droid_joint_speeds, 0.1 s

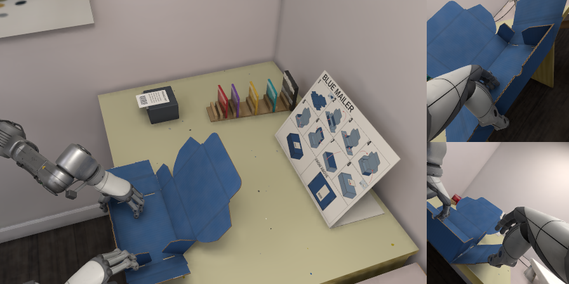R joints -15 35 -30 127 -26 -24 48, 484 -195 129, 62 23 -75, 70 26 66, 61, tips 12 12 134, 25 89 135, 6 89 136, -11 90 131. L joints 19 24 -51 115 9 -79 40, 515 64 21, -6 3 -100, -93 37 6, 79, tips 11 -3 134, 25 -99 135, 6 -99 135, -11 -100 132. Torso joints 796. Base. Camera 534 -736 1074, 23 67 -71, 95 -32 1

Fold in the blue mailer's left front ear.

[0.30, 0.22, -0.33, 0.07, -0.01, -0.50, 0.22, 0.31, 0.000, -0.040, 0.000, 0.000, 0.030, 0.000, 0.000, 0.030, 0.000, 0.000, 0.030, 0.000, 0.00, 0.00, 0.00, 0.00, 0.00, 0.00, 0.00, 0.21, 0.000, 0.000, 0.000, 0.000, 0.000, 0.000, 0.000, 0.000, 0.000, 0.000, 0.000, 0.000, -0.002, 0.000, 0.000, 0.00]
